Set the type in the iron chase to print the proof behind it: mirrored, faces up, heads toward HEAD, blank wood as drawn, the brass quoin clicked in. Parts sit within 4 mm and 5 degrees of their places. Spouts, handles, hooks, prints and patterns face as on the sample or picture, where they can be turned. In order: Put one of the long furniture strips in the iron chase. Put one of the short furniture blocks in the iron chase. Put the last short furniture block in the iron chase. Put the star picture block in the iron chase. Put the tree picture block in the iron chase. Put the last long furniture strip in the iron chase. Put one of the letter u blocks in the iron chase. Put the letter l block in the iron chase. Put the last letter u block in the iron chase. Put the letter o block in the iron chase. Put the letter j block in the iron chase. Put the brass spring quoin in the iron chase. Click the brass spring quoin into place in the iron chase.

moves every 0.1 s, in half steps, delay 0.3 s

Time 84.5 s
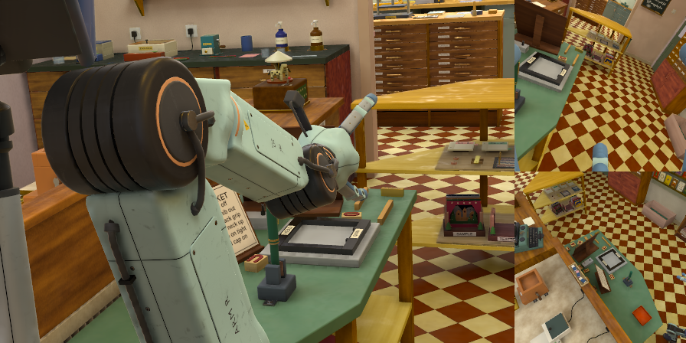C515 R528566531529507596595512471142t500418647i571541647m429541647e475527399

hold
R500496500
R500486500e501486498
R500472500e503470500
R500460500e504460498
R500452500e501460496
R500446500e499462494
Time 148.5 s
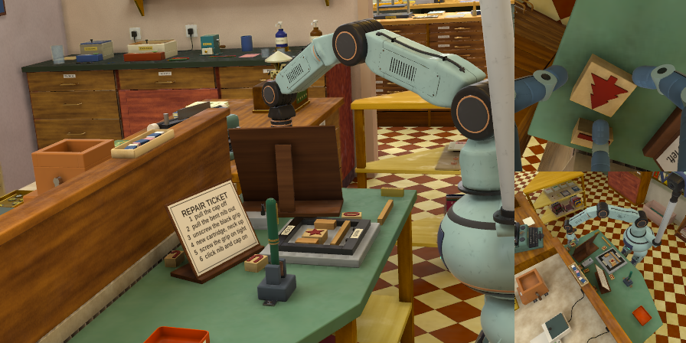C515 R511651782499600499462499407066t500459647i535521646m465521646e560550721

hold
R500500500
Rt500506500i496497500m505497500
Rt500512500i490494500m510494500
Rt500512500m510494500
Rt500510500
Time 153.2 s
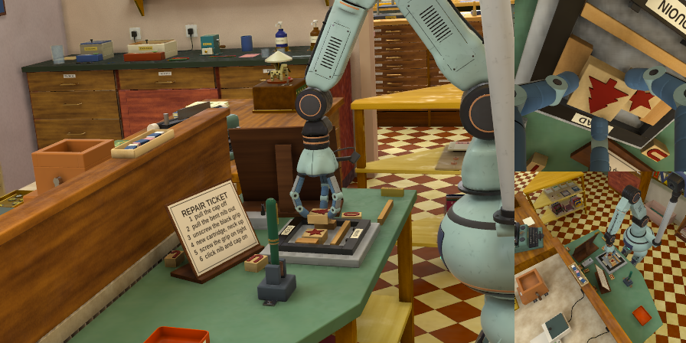C515 R528640678499600498466498406049t500470646i530516646m471516646e571502668

R500512503501500498500
R500510500
R500506497
R499502494
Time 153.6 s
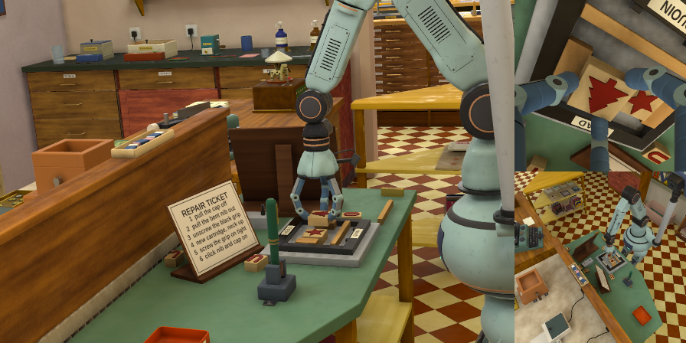C515 R528642679500600498466498406049t500470646i530516646m471516646e569503668

R497500493
R497500493
hold
R500500503
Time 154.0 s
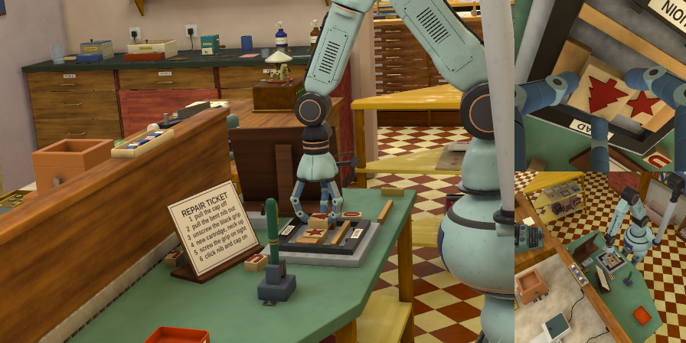C515 R528643678500600498466498406049t500470646i530516646m471516646e568504668

R500502503
R500506500
R500508500
R500510500m512497497
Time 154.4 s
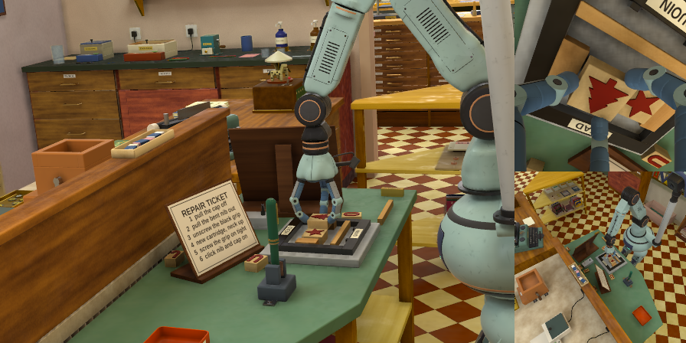C515 R528643677500600498466498406049t500470646i530516646m471516646e568504668

R500510500
R500508500
Ri488497497
hold
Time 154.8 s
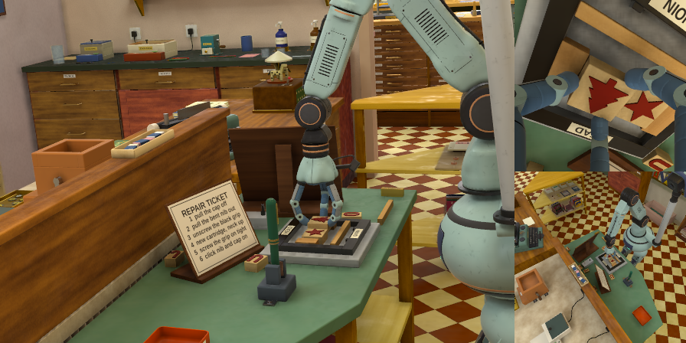C515 R528645677500600498466498406049t500470646i530516646m471516646e567505669

hold
R500500500t500502500i494498499m506498499
Rt500499500i500499500m501500500
Rt500498500i502501500m498501500
Rt500496500i503502500m497502500
Rt500493500i505504500m495503500
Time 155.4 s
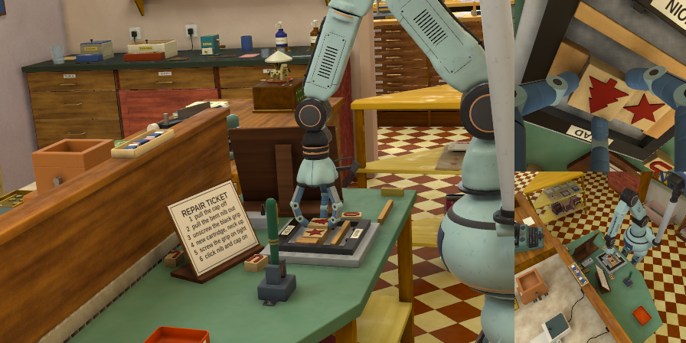C515 R528645677500600498466498406050t500470646i530516646m470517647e566505669

Rt500493500i504503500
Ri501502500m498502500
hold
Rt500499501
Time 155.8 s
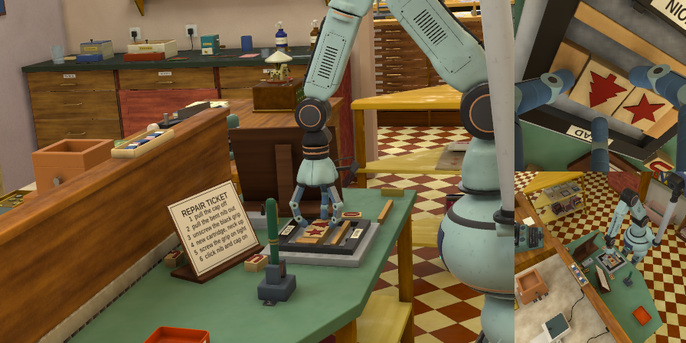C515 R528645677500600498466498406060t500464646i534519646m467519647e566505669

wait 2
R500486500t500512500i490494500m510494500
R503472502500502500500
R516460512500510500500t500511500i490494500m510494500
R530458524500522500500t500504499i496498499m504497499
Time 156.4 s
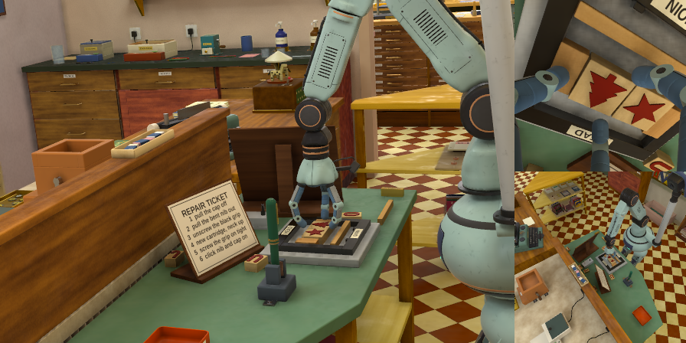C515 R528644677500600498466498406060t500463647i533519647m467519647e567505668

R540464534500540503500t500502500i497498500m503498500
R546476538502556504500t500504499i497498499m504498499
R546486538504564505500t500501500i499499500m501500500
R545492537503568507500t500503499i497498499m504498499
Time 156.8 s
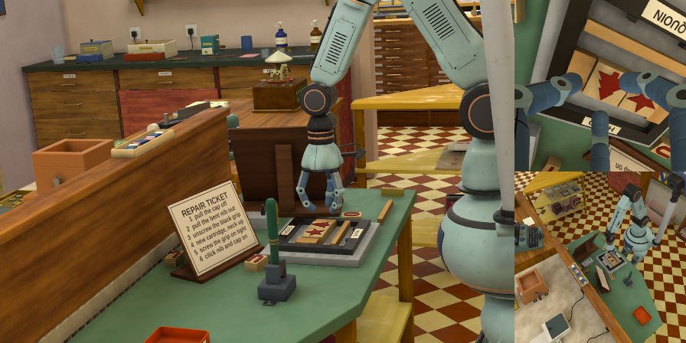C515 R532637681499600498454498411039t500473646i524514646m476514646e574500668

R543496536501568506500t500499501i500500501m499500501
R542498535500568503500
R538500532499568502500
R537502531499568502500t500499500
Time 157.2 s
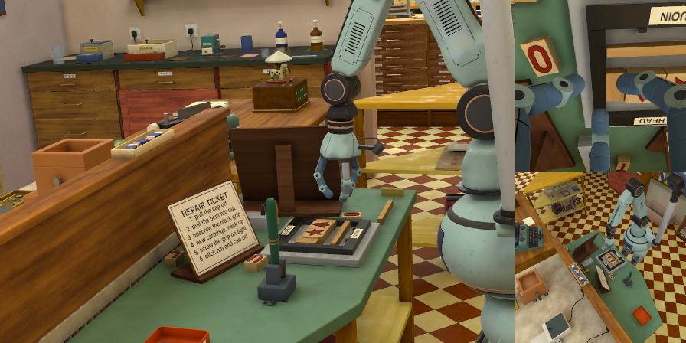C515 R542634689494600501418496443033t500476646i522512646m479512646e584496669

R537500531497568500500
R537500531496568499500
R537500531497570498500
R535500530495568496500
